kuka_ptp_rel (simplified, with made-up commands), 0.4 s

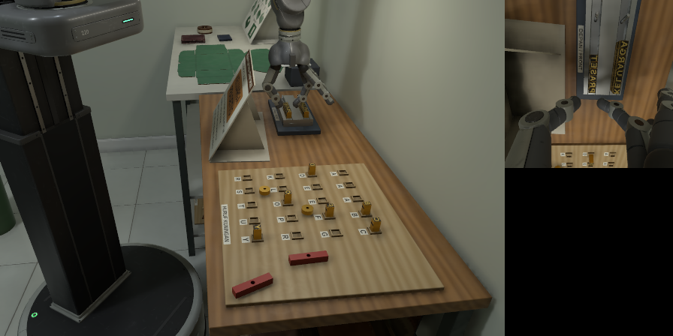R joints -41 52 8 100 -22 31 19, 435 408 921, 2 2 -100, 85 52 3, 28, tips 0 -26 176, 30 118 162, 0 25 178, -30 116 164. Torso joints 936. Base. Camera 842 -622 1372, -38 76 -53, 89 45 0

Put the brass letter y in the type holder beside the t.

PTP_REL {A1 10.51, A2 -2.51, A3 0.27, A4 6.61, A5 -0.69, A6 -4.09, A7 -7.34}
GRIP(28.2)
SET_index({index_x 0.0, index_y 1.7, index_z -1.7})
SET_ring({ring_x 0.0, ring_y 2.0, ring_z -1.7})
